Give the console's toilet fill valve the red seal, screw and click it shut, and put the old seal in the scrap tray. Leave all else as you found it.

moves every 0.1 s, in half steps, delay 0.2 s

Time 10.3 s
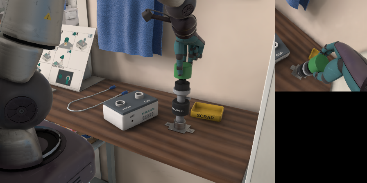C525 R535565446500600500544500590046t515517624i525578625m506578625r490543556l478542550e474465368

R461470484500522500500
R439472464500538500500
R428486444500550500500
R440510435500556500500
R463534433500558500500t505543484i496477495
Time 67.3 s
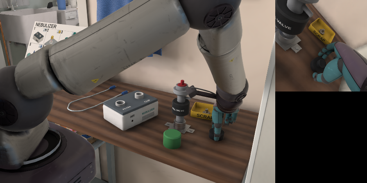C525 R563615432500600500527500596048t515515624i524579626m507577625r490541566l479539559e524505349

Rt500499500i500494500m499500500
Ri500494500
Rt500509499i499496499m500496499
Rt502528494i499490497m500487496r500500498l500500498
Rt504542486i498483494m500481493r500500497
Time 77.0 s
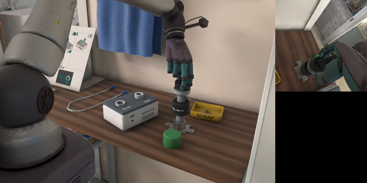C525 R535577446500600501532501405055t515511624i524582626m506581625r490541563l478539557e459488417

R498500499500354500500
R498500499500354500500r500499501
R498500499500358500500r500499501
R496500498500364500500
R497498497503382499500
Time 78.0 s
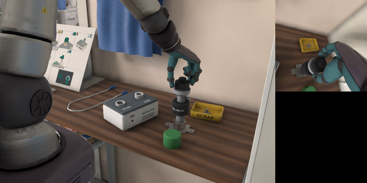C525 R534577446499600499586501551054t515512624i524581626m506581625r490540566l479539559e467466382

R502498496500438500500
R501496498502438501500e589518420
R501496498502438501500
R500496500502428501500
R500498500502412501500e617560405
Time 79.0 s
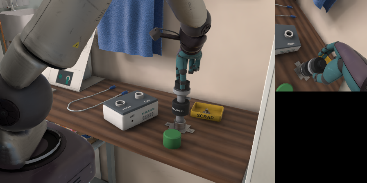C525 R535577446500600499490501600054t515512624i524581626m506581625r490540566l479539559e508484350

R499502497500354500500
R497504497500354500500
R497502497498354499500
R497502497497356501500
R496502498496372500500
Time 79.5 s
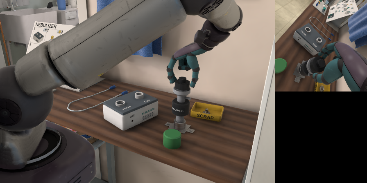C525 R535576446501600501410500544054t515512624i524581626m506581625r490540566l479539559e524505362

R496502500496396500500
R496500500496434498500
R496500498496466498500
hold
R499500497498496499500
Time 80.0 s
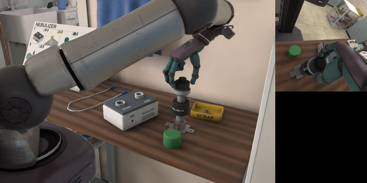C525 R535577446499600501405500470054t515512624i524581626m506581625r490540566l479539559e524512379

hold
hold
R498500499t500512500i500488500m500488500
hold
R498502499t500511500i500487500m500488500
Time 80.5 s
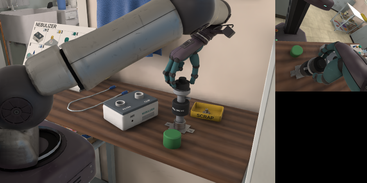C525 R535577446500600500406500467053t515513624i524581626m506581625r490540566l479539559e523513380

R498500499500504500500t500506499i499496499m500496498
R498502499501526498500t502523494i498488496m500489495r500500498l500501498
R500502500501556498500t504538486i497481494m500482492r500500497l500500497
R500500500501592498500t504542484i497478494m500480492e510476422
R498500499500620500500t504542483i497477493m499478492r500500497l501500497
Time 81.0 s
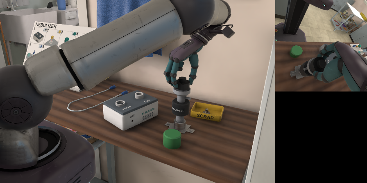C525 R535577446500600500402500479038t515520624i524573625m506573625r490540564l479539558e524512377

R499498497502636501500t504541484i497476493r500500497
R498498499502642501500l501501498
R498498499502644501500r500500497l500500498
R498500499500646500500
R498500499500646500500t504542483i497477493r500501497l500500498
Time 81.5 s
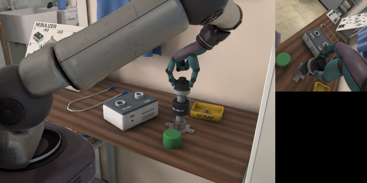C525 R535577446500600499424501565037t515520624i524572625m505572625r490540560l479540554e521499356

R498500499501644498500
R498500499501636498500
R498502499501626498500r499501499l500501499
R498500499501610498500
R498500499502590496500e385438587
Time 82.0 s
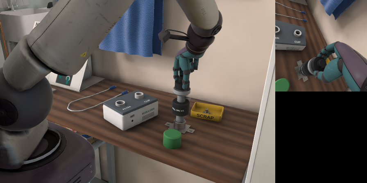C525 R535577446499600499504501600037t514520624i525572625m505573625r490541557l479540552e500476355

R498500499501574498500r500501499l500501499
R498500499501564498500e406472581
R498500499500560500500
R498500499498560499500e409488586
R498500499498560499500
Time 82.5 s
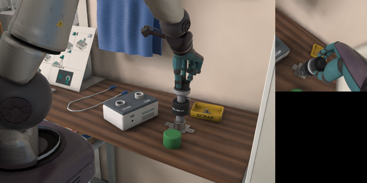C525 R535577446499600500564500577037t514520624i525572625m505573625r490542556l478541551e478467371

R498500499499560497500e417504581
R498500499499560497500
R498500499496562498500e433514568
R498500499496580498500
R500500500496602498500
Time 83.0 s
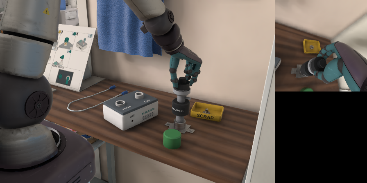C525 R535577446499600501589500547037t514520624i525572625m505573625r490542556l478541551e462467386

R498500499496622498500
R498500499496636498500
R498500499496642498500
R498500499496644498500e510584603
R498500499496644498500i496477493m501480493r500501500
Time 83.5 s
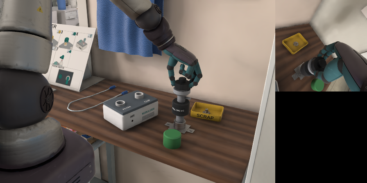C525 R535577446499600501596501471037t515520624i525572625m505573625r490542556l478541551e451477406

R498500499497644501500
R498500499497644501500
R498500499499644502500
R498500499498630504500
R497500501498610504500
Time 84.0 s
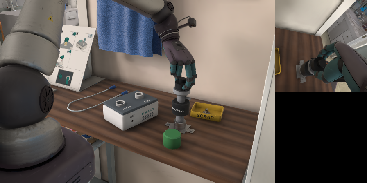C525 R535577446501600501514501401038t514520624i524572625m506573625r490543556l478541551e462495422

R497500501498576504500
R497500501499542502500
hold
hold
hold
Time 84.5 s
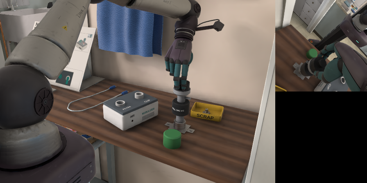C525 R535577446500600500461500408037t514520624i524572625m506573625r490543556l478541551e473502425

R498498499t505538487i497479494m500481493
R498496499t502518496i499490498m500491498
Rt500499500i500501500m500501500
R498496499500496500500t500497500i500502500m500502500
R498498499500474500500t499496500i499504500m500504500
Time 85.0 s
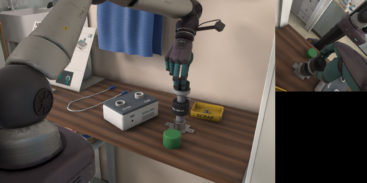C525 R535577446500600500461500408039t514520624i524573625m505574626r490543556l478541551e473503425

R499498497500446500500t500491500i499509500m500509500r500499502l500499501
R499498497500410500500t500493500i499509500m501509500r500499504l501498505
R499498497500382500500t501497500i500504500m501503500l500499504
R499498497500364500500t501501500i500499500m501498500r500498507l500499503
R499498497500356500500l500500502
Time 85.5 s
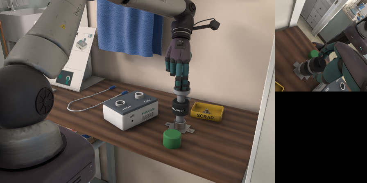C525 R535577446500600500493500400058t514511624i523583626m506584626r490542559l478540554e464497424

R499498497498354499500i500498500
R499498497498354499500r500500502l501500502
R499498497499356497500e477416404
R499500497501356498500l500500502
R498500499502358501500l500500502
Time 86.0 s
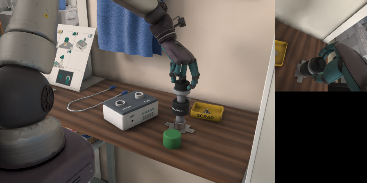C525 R535577446499600500581500441054t515512624i524581626m507581626r490540565l479540557e451479409

R496500498502364501500
R498498499503384499500
R499496497503408499500
R501496498503426499500e563480431
R501498498503436499500
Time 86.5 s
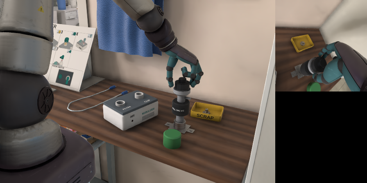C525 R535578446499600499595501531054t515512624i524581626m507581626r490540566l478539559e460468389

R502498496501438498500
R502498496501440498500e582498421
R502496496500440500500e585506418
R501496498502440501500e587514419
R501496498502440501500
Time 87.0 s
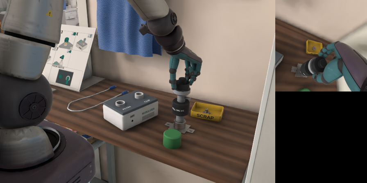C525 R535578446500600499571501570054t515512624i524581626m507581626r490540566l478539559e475466374

R501496498502432501500e591530421
R499498497502418501500
R500496500502402501500
R500496500504386502500
R501494498504372502500
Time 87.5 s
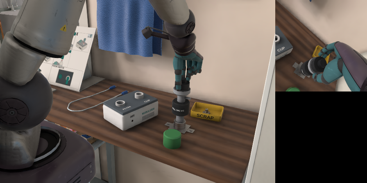C525 R534578446500600498530502595054t515512624i524581626m507581626r490540566l478539559e495474358

R502496496502362501500
R502498496502358501500
R502500496500356500500
R499502497500354500500
R497504497500354500500
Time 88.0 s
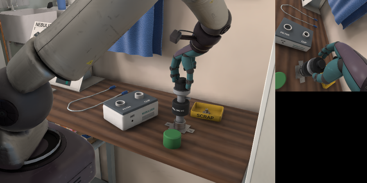C525 R535577446500600500434500575054t515512624i524581626m507581626r490540566l478539559e518496354

R497504497498356499500
R496502498497368501500
R496502498496388500500
R496500498496422500500
R496500498496456498500
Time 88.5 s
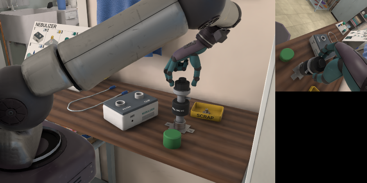C525 R535577446499600502401499489054t515512624i524581626m507581626r490540566l478539559e524511374

hold
hold
R498500499
hold
hold
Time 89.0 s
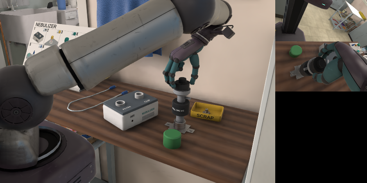C525 R535577446499600500405500470054t515512624i524581626m507581626r490540566l478539559e523512379

hold
R499500497
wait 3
R498500499t500508500i500492500m500491500
R498502499t500512500i500488500m500487500
Rt500512500i500488500m500487500
R499500497500504500500t500500499i500496500m500498499
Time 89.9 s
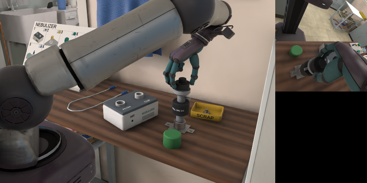C525 R535577446500600500405500470042t515518625i524574626m507574626r490540566l478539559e523512379

R501502498500526500500t501516497i499493498m499492497r500500499l500500499
R501502498501552498500t503533490i498485495m499484493r500500497l500500497
R501500498501586498500t504543484i497479493m499478491l501500497
R498500499500612500500r500500497
R498498499500630500500t504542483i497477493m499477491r500500497l501501498
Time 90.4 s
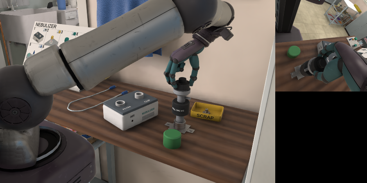C525 R535578446500600500400500493038t516520624i524573625m506573625r490540563l478539557e524510374

R498500499500636500500l500501498
R498500499502638501500r500500497l500500498
R500500500502638501500r500500497l500500498
R500500500502638501500
R500500500501638498500r500501498l500501498
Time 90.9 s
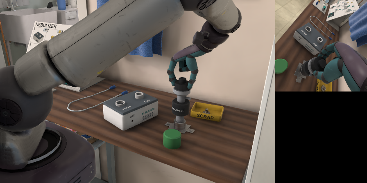C525 R535578446500600499443501583038t516520624i523572625m506573625r490540559l479540553e518495354

R498500499501638498500
R499502497501634498500
R499500497501614498500t503543483r499501499l500501499
R499500497501592498500
R501500498501576498500e403458579
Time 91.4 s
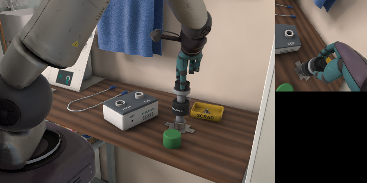C525 R535578446499600499525501597038t515520624i523572625m506573625r490541557l478541552e495473358

R501500498501568498500r500501499
R499500497500564500500e409478584
R499500497500562500500
R499500497498560499500e411496587
R499500497498558499500
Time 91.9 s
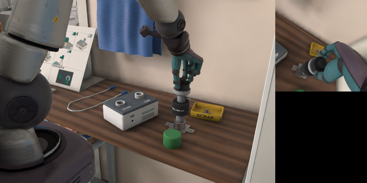C525 R535578446499600500569500572038t514520624i523572625m506573625r490542556l478542551e475467375

R499500497498564499500e418510579
R499500497498576499500e418520585
R499500497496590498500
R499500497496604498500
R499500497496618498500e437554602
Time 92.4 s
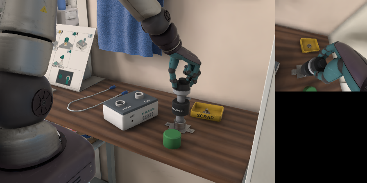C525 R535578446498600501595501531038t514520624i523572625m506573625r490542556l478542551e458468391

R499500497496628498500
R499500497496634498500
R499500497496636498500
R499500497498636499500
R499500497498636499500
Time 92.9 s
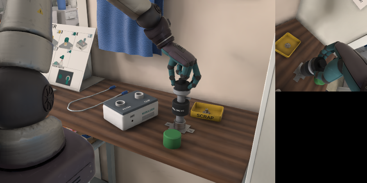C525 R535578446500600501583500445038t514519624i523572625m506573625r490542556l478542551e450481412

R499500497499636502500
R499500497499624502500
R497500497499606502500
R496500498499576502500t508542484i498478494r500501500
hold
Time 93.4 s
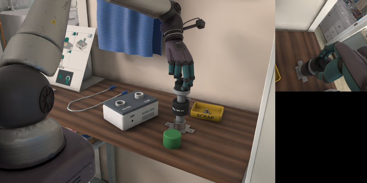C525 R535578446501600500507500400038t511520624i524572625m507573626r490542556l478542551e462498425

hold
Rt511542483m498476490
hold
Rt513543483
Rt510531491i497485496m498482494
R494498498t503509499i499496499m500494499
R494496498t500499500i500501500m500501500
R496494498t500497500i500503500m500503500
R496488498t501495500i500505500m500505500
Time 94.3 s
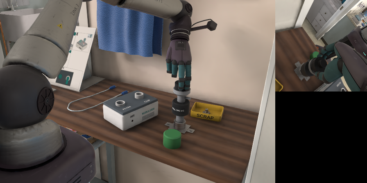C525 R535578446500600500489500401039t509519624i526571625m508574626r490543556l478542551e466501426

R498468499500492500500t503484500i500517500m499517499r500498504l500500503
R495446496500482500500t504481500i498525499m499519499r500499503l501498505
R486432488500468500500t504487500i498517499m499512499r500498507l501497504
R473436472500454500500i498505500l500498504
R459472447500436500500r500500504l500500503
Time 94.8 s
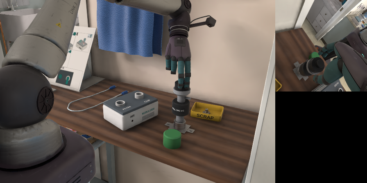C525 R534571446500600500497500400080t513500624i524596625m507594625r490541560l479540555e463496423

R453514425500422500500i500498500r500500502l500500503e414408426
R459558416500412500500t501501500r500500502e426420422
R473586418500406500500
R486606429500404500500
R494616441500404500500
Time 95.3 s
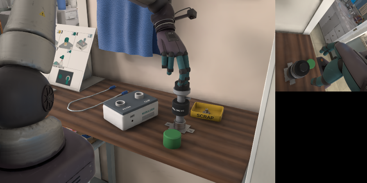C525 R527572434500600500542500409080t515499624i524594625m507594625r490540565l478539559e448480410

R495620455500412500500
R497614464500422500500
R495598474500440500500
R497576481500458500500
R496546490500476500500
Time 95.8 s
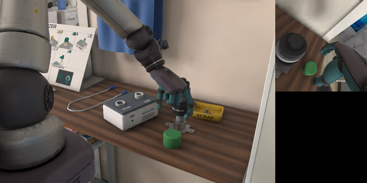C525 R526595424500600500587500451079t515500624i524594625m507594625r490541566l478539559e446480410

R499522493
hold
hold
hold
hold
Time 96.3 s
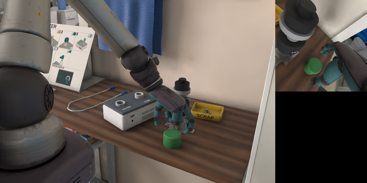C525 R525603422500600499593500464079t515500624i524594625m507594625r490541566l478539559e446483413

hold
R503500499
R505500498
hold
hold
R501498498
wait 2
R499518497t500506500i500494500m500495500
R499538497
